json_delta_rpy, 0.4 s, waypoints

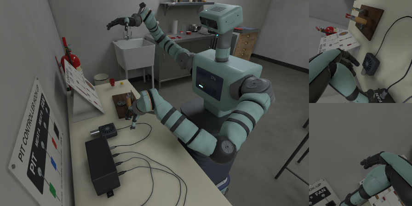R 464 -324 499, 68 65 -33, 70 -71 7, 81, tips 13 -10 103, 18 89 104, 3 90 105. L 553 2 154, 44 -1 -90, 4 100 0, 40, tips 13 -3 97, 13 -76 99, 5 -36 62. Base. Camera 697 530 625, -38 -74 -56, -89 46 0

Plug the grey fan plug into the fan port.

{"done": true}
